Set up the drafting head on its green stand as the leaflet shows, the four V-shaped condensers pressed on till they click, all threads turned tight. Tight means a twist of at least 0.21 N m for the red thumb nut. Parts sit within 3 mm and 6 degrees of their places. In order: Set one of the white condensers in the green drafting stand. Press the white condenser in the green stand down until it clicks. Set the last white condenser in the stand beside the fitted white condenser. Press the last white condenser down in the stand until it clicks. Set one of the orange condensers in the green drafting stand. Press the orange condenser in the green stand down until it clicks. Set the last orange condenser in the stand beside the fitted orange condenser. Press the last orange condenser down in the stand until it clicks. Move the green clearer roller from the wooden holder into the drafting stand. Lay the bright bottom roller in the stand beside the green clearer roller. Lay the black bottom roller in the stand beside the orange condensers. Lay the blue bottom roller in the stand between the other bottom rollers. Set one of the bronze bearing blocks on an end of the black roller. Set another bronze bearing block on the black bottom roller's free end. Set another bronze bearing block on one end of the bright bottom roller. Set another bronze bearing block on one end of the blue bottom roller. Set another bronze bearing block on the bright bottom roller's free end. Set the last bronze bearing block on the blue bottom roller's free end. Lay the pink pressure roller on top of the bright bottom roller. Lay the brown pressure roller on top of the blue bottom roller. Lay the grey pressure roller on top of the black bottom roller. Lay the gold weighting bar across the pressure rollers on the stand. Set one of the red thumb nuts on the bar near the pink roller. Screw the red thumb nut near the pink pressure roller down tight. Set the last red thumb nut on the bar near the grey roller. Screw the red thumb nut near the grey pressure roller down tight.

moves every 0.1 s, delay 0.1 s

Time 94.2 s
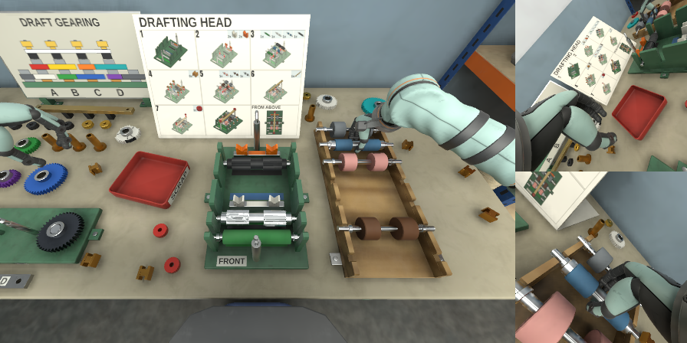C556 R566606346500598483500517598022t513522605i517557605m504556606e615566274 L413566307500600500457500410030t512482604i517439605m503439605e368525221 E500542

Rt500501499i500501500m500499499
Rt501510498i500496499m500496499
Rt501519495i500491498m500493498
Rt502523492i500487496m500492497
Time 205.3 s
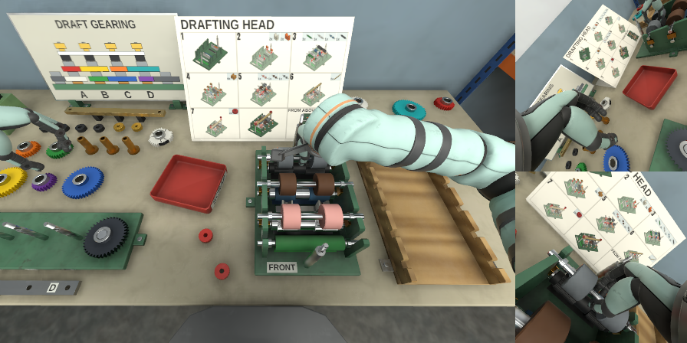C556 R524592324502600499504501600013t513526604i518551605m503552605e595563292 L413567306501600500457500410033t513484604i518438606m504438606e369524219 E500542

hold
hold
R501497499 L500497500
R501487499 L498492508500499500500
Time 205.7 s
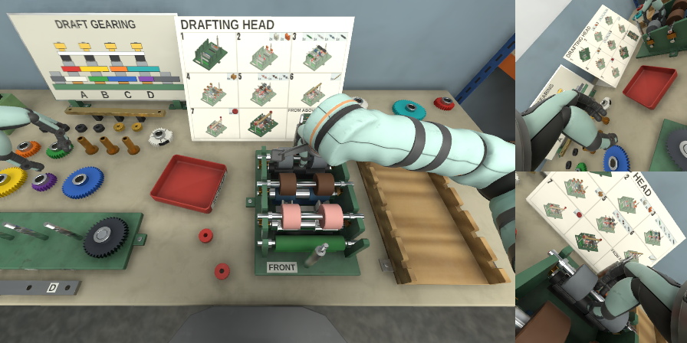C556 R524592324502600499504501600021t513522604i518556605m503556605e595563292 L413567306501600500457500409033t513484604i518438606m504438606e369524219 E500542

R501474499 L494488520500497500500
R501460499 L489491536500494500500
R505452498500499500500 L484496550500492500500
R519456494500496500500e517475492 L482498556501491501500
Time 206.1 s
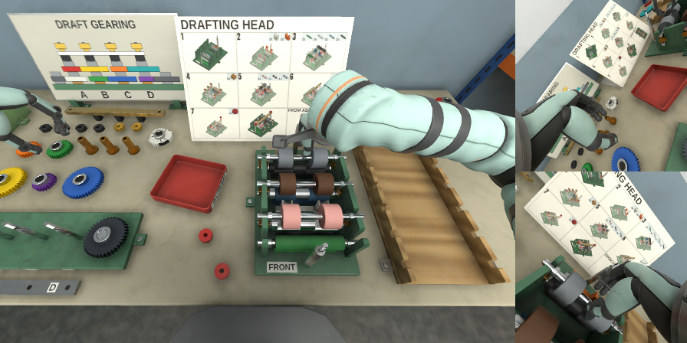C556 R524579324502600500503500600022t513522604i518556605m503556605e596549294 L409564318501600499463500407033t513484604i518438606m504438606e369522233 E500542

R535466488500493500500e532490479 L482499557501490501500
R547480484500490500500e542504467 L483498556501490501500
R553491483500488500500e547515456 L483499556502490501500
R555497482499488500500e545519449 L483507555502491501500
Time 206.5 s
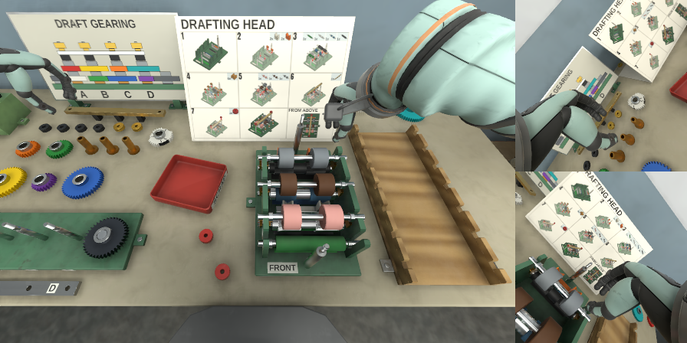C556 R540567319501600500491500600022t513522604i518556605m503556605e614549279 L400564343501600499477499403033t513484604i518438606m504438606e373521253 E500542

R554499482499489500500e541518444 L482516554501491501500
R554500483500489500500e534519441 L483527549501492501500
R554500484500488500500e524523444 L485536543502493501500
R553500483499488499500e515528452 L487542537502493501500
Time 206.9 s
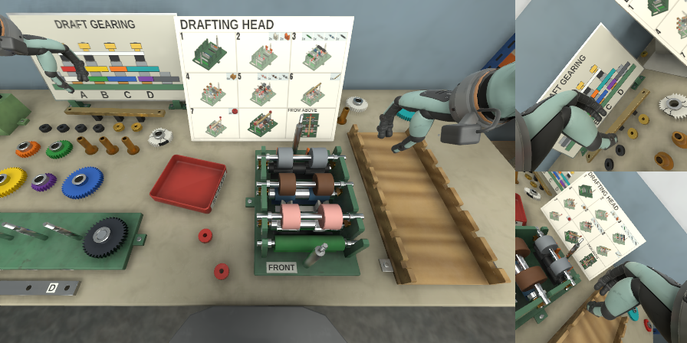C556 R563566312500600500474500596022t513522604i518556605m503556605e628558254 L393573366501600499488499401033t513484604i518438606m504438606e382526272 E500542

R550500483499489499500e507530462 L489544531501494501500
R541500487500492499500 L492538524501496501500
R529500491500495499500 L494527517501497501500
R515500494499497499500 L496514508
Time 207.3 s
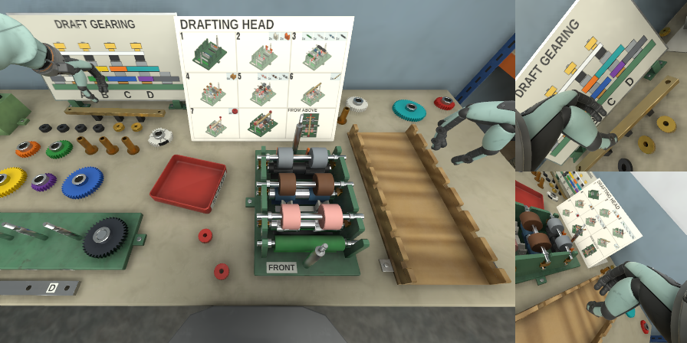C556 R582566306499600501460499591022t513522604i518556605m503556605e630568241 L388591379501600499496499400033t513484604i518438606m504438606e390537284 E500542

hold
R501499498
hold
L500500499
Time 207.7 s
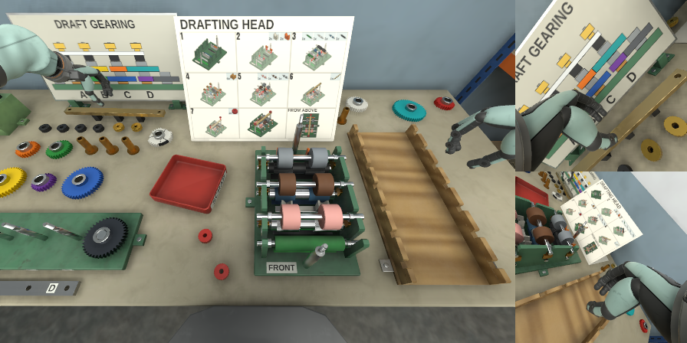C556 R585566305500600500458500591022t513522604i518556605m503556605e630568240 L388593380500600499497499400033t513484604i518438606m504438606e390538285 E500542

L501511499501500501500
L501522498
L500525498
L500522498
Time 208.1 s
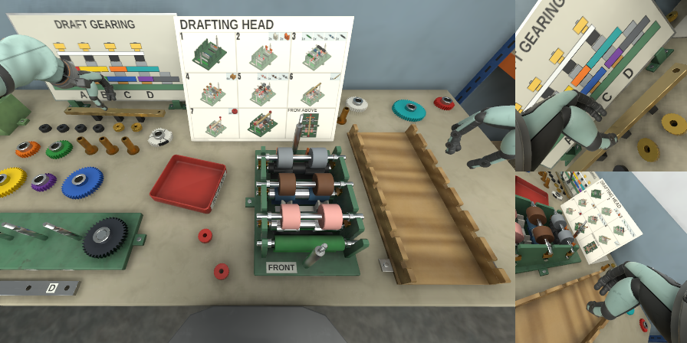C556 R585567305500600500458500591022t513522604i518556605m503556605e630568240 L388600380500600500497500400033t513484604i518438605m504438606e390542285 E500542

L501513498
Le504501503
hold
L500497499501500500500
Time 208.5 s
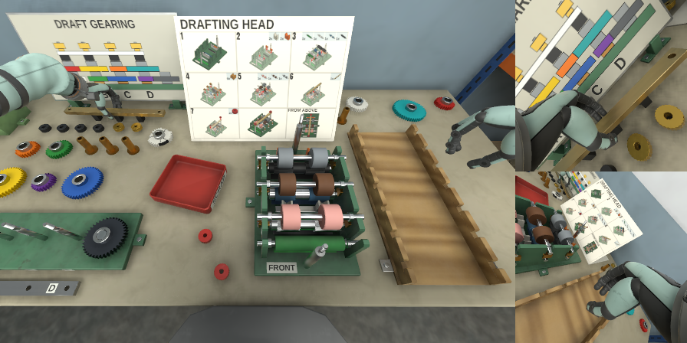C556 R585567305500600500458500591022t513522604i518556605m503556605e630568240 L388606380500600500497500400033t513484604i518438606m504438606e391543285 E500542

hold
hold
Lt500497500i500503500m500503500
Lt500495500i500506500m500506500
hold
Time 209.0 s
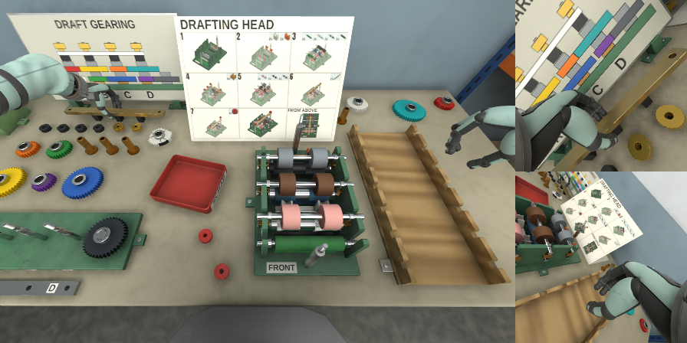C556 R585567305500600500458501591022t513522604i518556605m503556605e630568240 L388605380500600501497501400031t513482604i518439606m504439606e391544285 E500542

Lt500496500i500506500m500506500
Lt500496501i500506500m500506500
Lt500497501i500506500m500506500
Lt500498500i500501499m500501499
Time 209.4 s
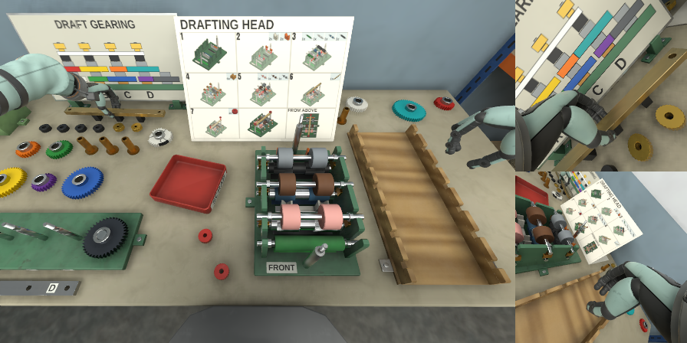C556 R585567305500600500458500591022t513522604i518556605m503556605e630568240 L388605380500600501497501400020t513478605i518446606m504446606e391544285 E500542

Lt500493498i499505498m500503498
Lt501486495i499509496m500505497
Lt502481494i499513496m500508497
L501496498
L506486495500502500500i500513496
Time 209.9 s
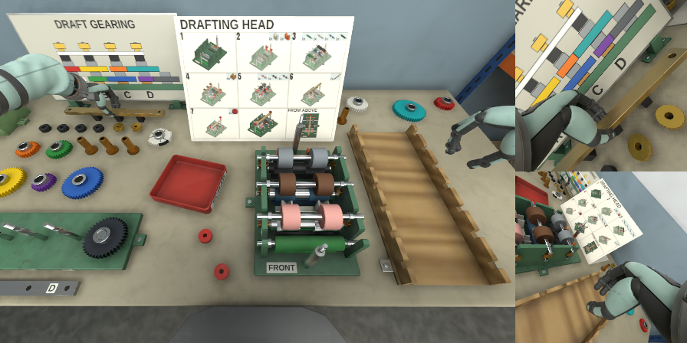C556 R585567305500600500458501591022t513522604i518556605m503556605e630568240 L388605380499600501497501400017t513476604i517447605m503446605e391543285 E500542

L513474492500504500500t502482494
L524463486500507500500
L534455480500510500500
L538453477500512500500
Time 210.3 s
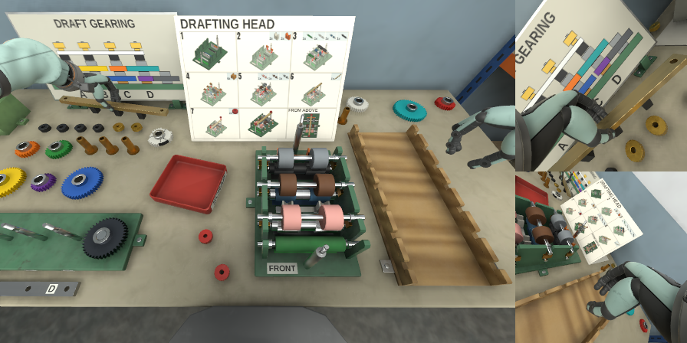C556 R585566305500600500458501591022t513522604i518556605m503556605e631568239 L398592375499600501486501401017t513476605i518447605m503447605e386534279 E500542

L539455477500513499500
L541459477500514499500e497479491
L543461477500514499500
L546465475500514500500
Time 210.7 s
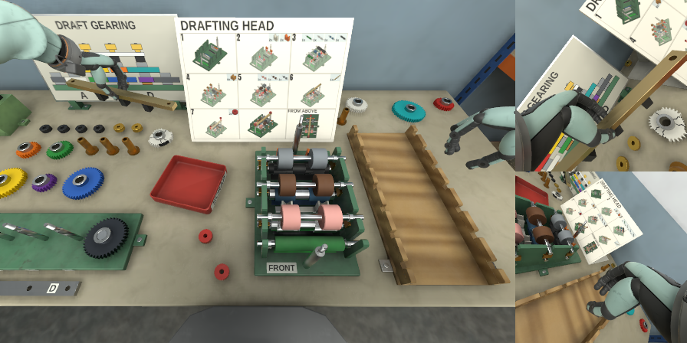C556 R585567306500600499458501591022t513522604i518556605m503556605e630569240 L415576366500600502467501406017t513476605i518447605m503447605e383525274 E500542

L548472473499515500500
L550478472499516499500
L552483471499517499500
L552489471500518499500e507495506
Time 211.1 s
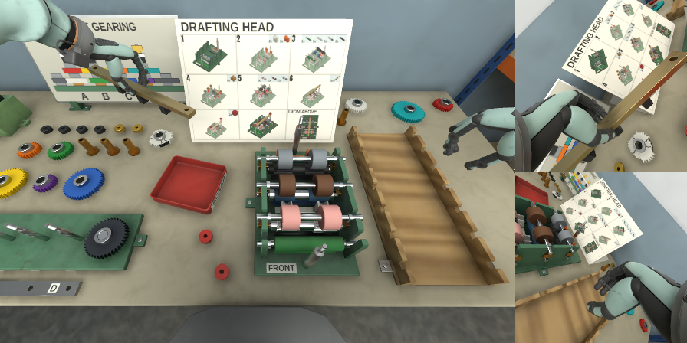C556 R585567306500600499458501591022t513522604i518556605m503556605e630569240 L436568354499600501446500416017t513476605i518447605m503447605e384521272 E500542

L553493471500518499500e508495507
L553496470499517500500e512496512
L553495470499517500500e514495514
L553496470500517499500e516497516
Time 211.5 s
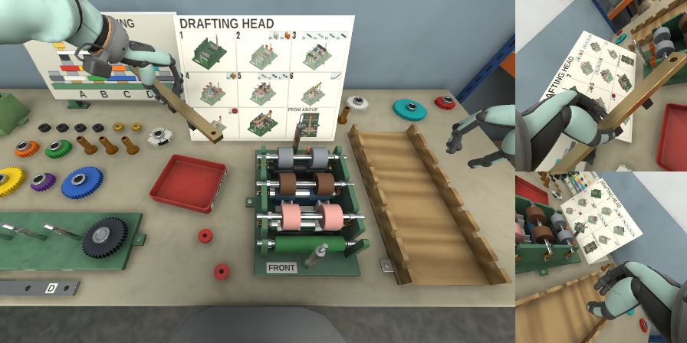C556 R585567305500600500458501591022t513522604i518556605m503556605e630568240 L459566341499600501426500433017t513476605i518447605m503447605e388518276 E500542

L553497470500517499500e520498519
L552498470499517499500e522499520
L552497471500517499500e526498521
L552498471500517499500
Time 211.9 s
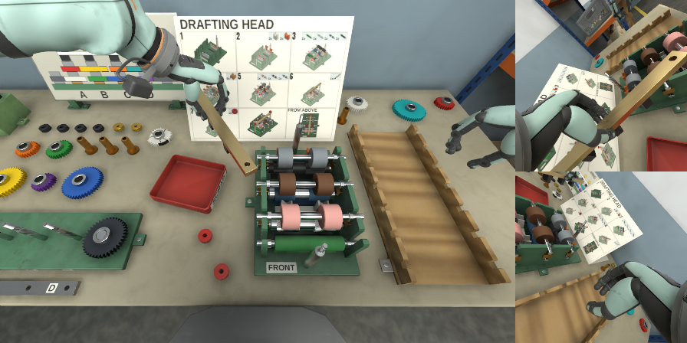C556 R585567305500600499458501591022t513522604i518556605m503556605e630568240 L482566329500600501411500454017t513476605i518447605m503447605e397516284 E500542

L551498470500517499500
L551499470500517500500
L551500471500517500500
L550501471499516499500
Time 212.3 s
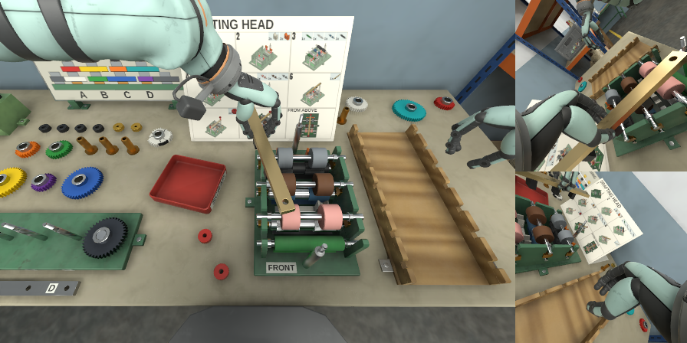C556 R584567305500600500458501591022t513522604i518556605m503556605e630568240 L505568316500600501402500479017t513476605i518447605m503447605e412517293 E500542

L548501472499516499500e541504516
L538500477500513499500
L526499484500509499500t500481494
L512499491
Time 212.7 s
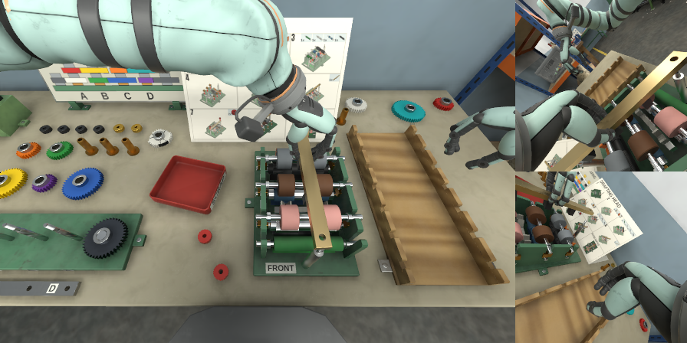C556 R584567306500600500458500591022t513522604i518556605m503556605e629569240 L522570307500600500400500498017t513476605i518447605m503447605e426519299 E500542

L502497497500501499500
hold
hold
hold
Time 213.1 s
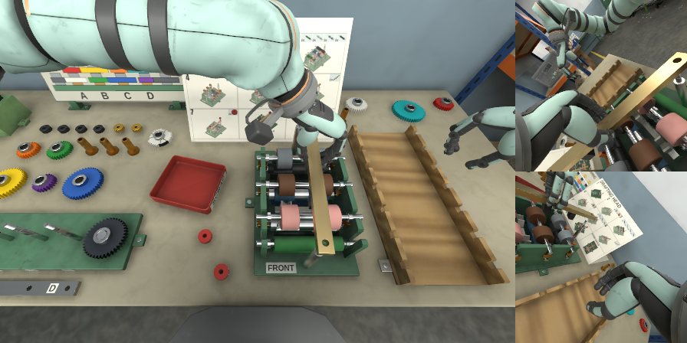C556 R584567306500600500458501591022t513522604i518556605m503556605e630569240 L523570306501600500400501499017t512477605i518448605m503447605e428519299 E500542

hold
L499499499498498499500
L498502500496497498500
L498503500497498499500
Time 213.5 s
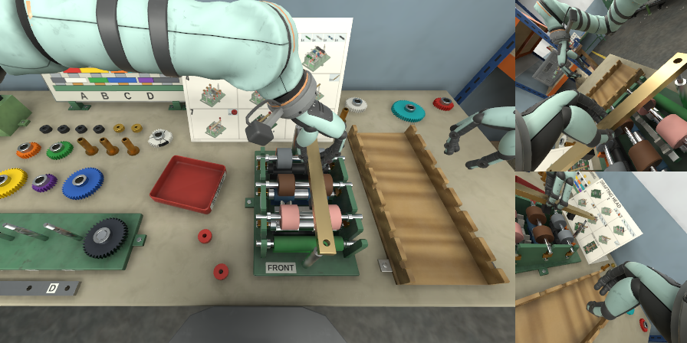C556 R584567306500600500458500591022t513522604i518556605m503556605e630569240 L523571307502600497400502497017t512477605i518448605m503447605e427520299 E500542

L499502500t502481493
L499500499
hold
hold
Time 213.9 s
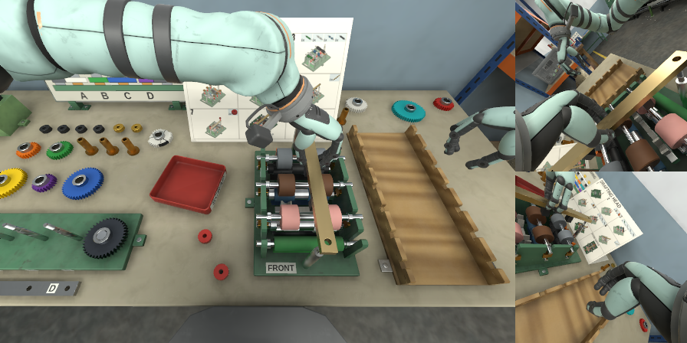C556 R584567306500600500458500591022t513522604i518556605m503556605e630569240 L523572307502600496400502496017t512476604i518448605m503447605e427521299 E500542

hold
hold
hold
L498496498
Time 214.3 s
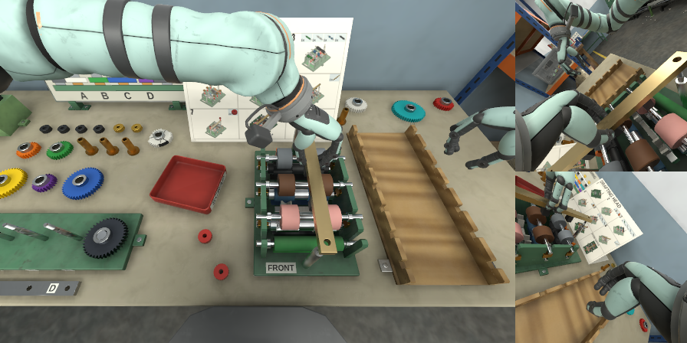C556 R584567306500600500458500591022t513522604i518556605m503556605e630569240 L523572307502600496400502496017t512476604i518448605m503447605e427521299 E500542

hold
L499497498
Lt503481494
hold
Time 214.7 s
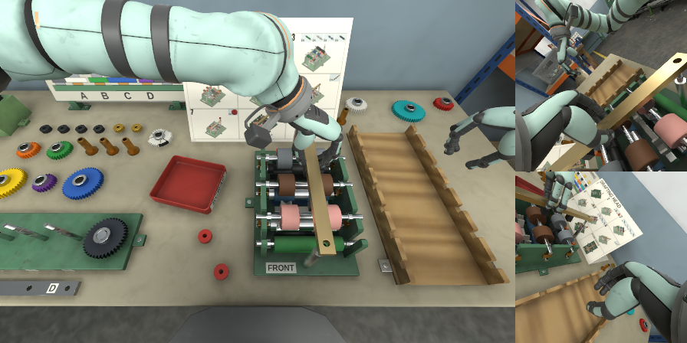C556 R584567306500600500458500591022t513522604i518556605m503556605e630569240 L523572307502600496400502496017t512477604i518448605m503447605e427521299 E500542

L499497499500499499500
L499498499
L499499499500500499500
L499501498500500499500
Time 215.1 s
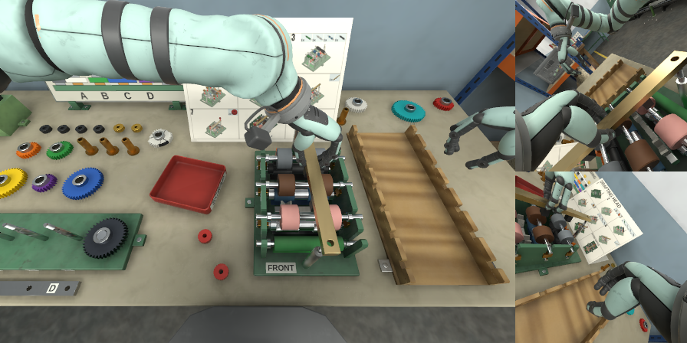C556 R584567306500600500458500591022t513522604i518556605m503556605e630569240 L523573307503600496400503496017t513477604i518448605m503447605e426522299 E500542

L499502498
L499502498
L499503499
L499505499
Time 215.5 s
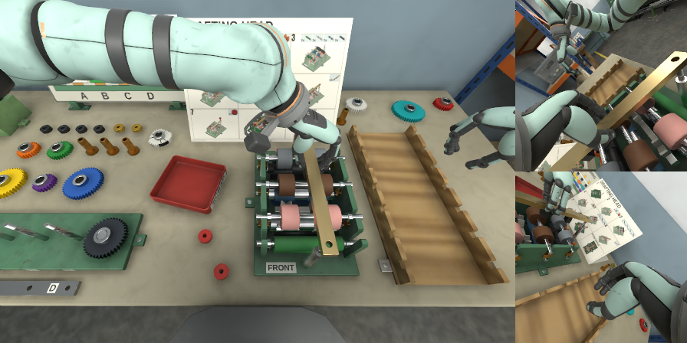C556 R584567306500600500458500591022t513522604i518556605m503556605e630569240 L523574307504600496400504495017t513477604i518448605m503447605e426523300 E500542

L499496499
hold
hold
hold
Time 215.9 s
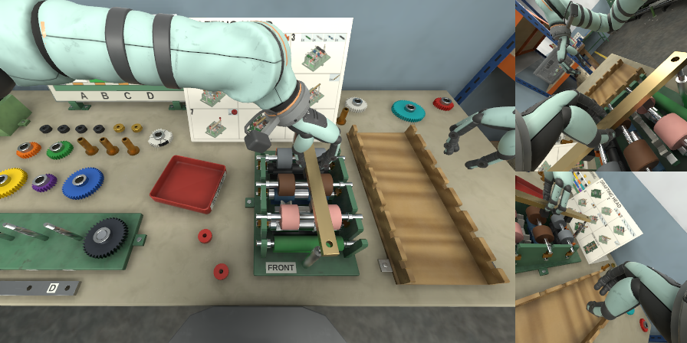C556 R584567306500600499458501591022t513522604i518556605m503556605e630569240 L523574307504600496400504496017t513477604i518448605m503447605e426523300 E500542

hold
hold
L499495499
L499492499
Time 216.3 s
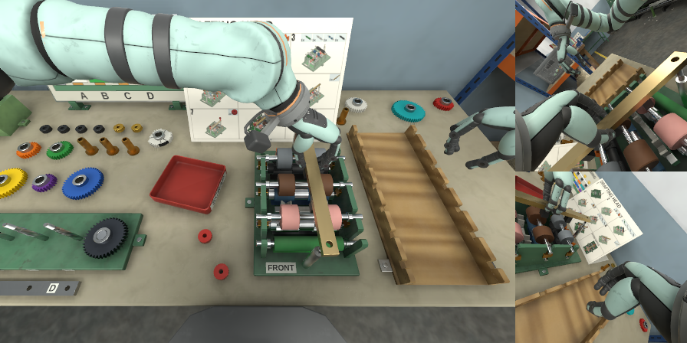C556 R584567306500600500458500591022t513522604i518556605m503556605e630569240 L523574307504600496400504496017t513477604i518448605m503447605e426523300 E500542

L499490498
L499491498
hold
hold
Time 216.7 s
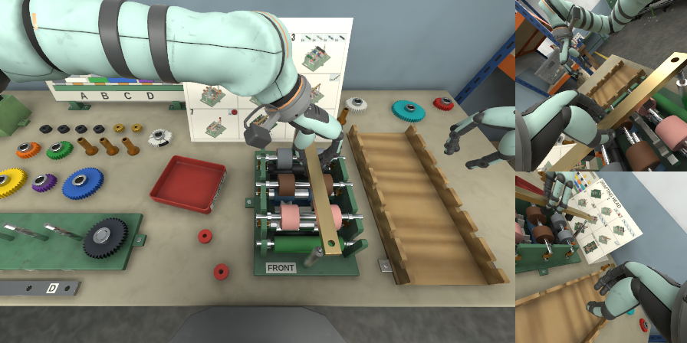C556 R584567306500600500458500591022t513522604i518556605m503556605e630569240 L523571307504600496400504496017t513477604i518448605m503447605e426522299 E500542

hold
L499498499500502500500
L499499499500503500500
L499499499499502500500
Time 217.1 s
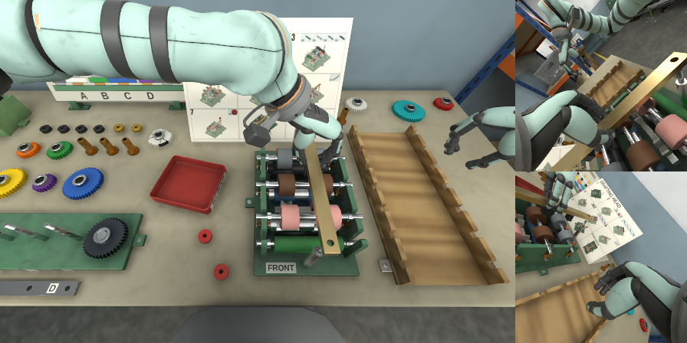C556 R584567306500600500458500591022t513522604i518556605m503556605e630569240 L523572307504600496400503498017t513477604i518448605m503447605e426523300 E500542

hold
hold
hold
hold
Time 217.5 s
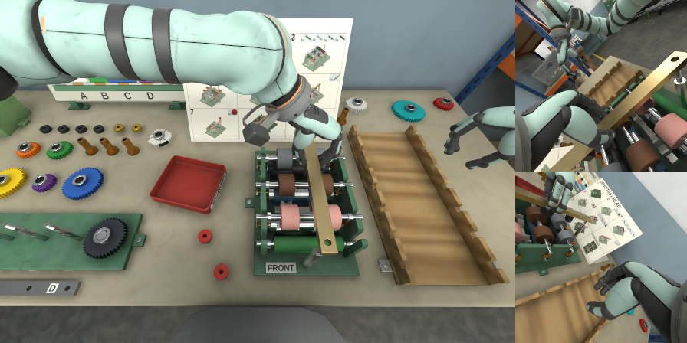C556 R584567306500600500458500591022t513522604i518556605m503556605e630569240 L523572307503600495400503499017t513477604i518448605m503447605e426523300 E500542

L499498499500500501500
L499499499
L499501498
L498502498
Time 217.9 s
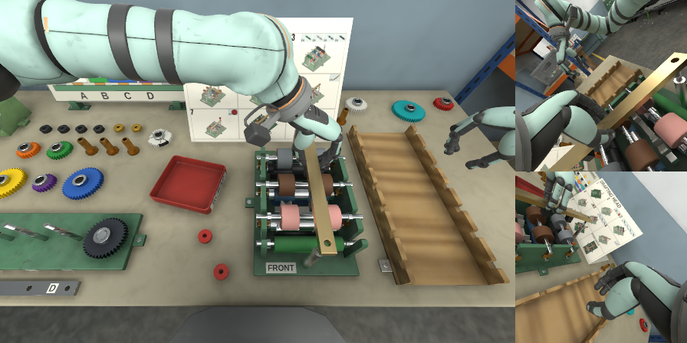C556 R584567306500600500458500591022t513522604i518556605m503556605e630569240 L523573307503600495400502499017t513477604i518448605m503447605e427523300 E500542

L498502499
L499502499
L499503498
L499503498
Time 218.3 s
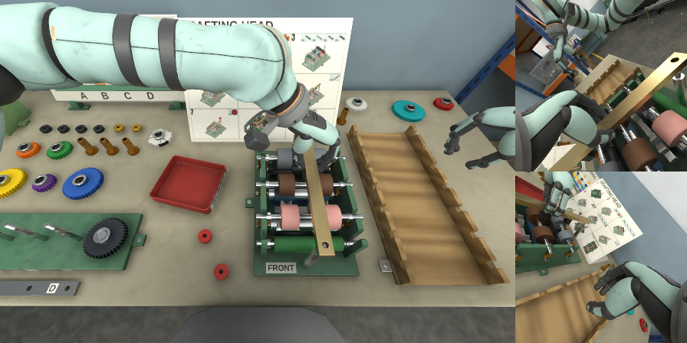C556 R584567306500600500458500591022t513522604i518556605m503556605e630569240 L523576307503600495400502499017t513477604i518448605m503447605e427525300 E500542

L499502499
L499502499
L499502499
L499502498
